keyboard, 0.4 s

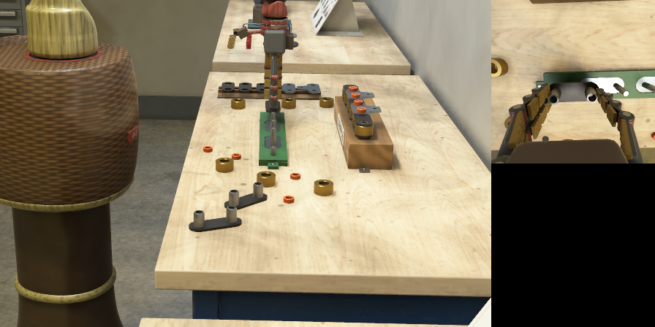R 77 550 2027, 0 100 1, -1 1 -100, 81. Base. Camera 623, 0 34 94, 100 -1 0

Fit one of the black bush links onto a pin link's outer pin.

> f10 x9
